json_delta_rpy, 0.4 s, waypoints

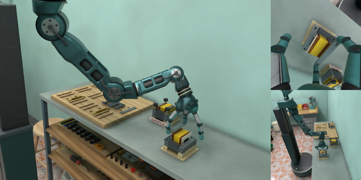R 497 -336 110, 1 -1 -100, -13 99 -1, 136, tips 0 -84 153, 63 36 152, -63 36 152. Base. Camera -315 -943 665, 61 71 -36, 77 -64 5

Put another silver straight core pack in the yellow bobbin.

{"arm": {"position": {"x": -2.7, "y": 12.3, "z": 1.3}, "rotation": {"roll": 0.5, "pitch": 0.5, "yaw": 0.5}, "grip": 0.82, "thumb": {"thumb_x": 0.0, "thumb_y": -0.4, "thumb_z": 0.0}, "index": {"index_x": -10.3, "index_y": -5.6, "index_z": 1.8}, "middle": {"middle_x": 10.1, "middle_y": -6.0, "middle_z": 1.9}}}
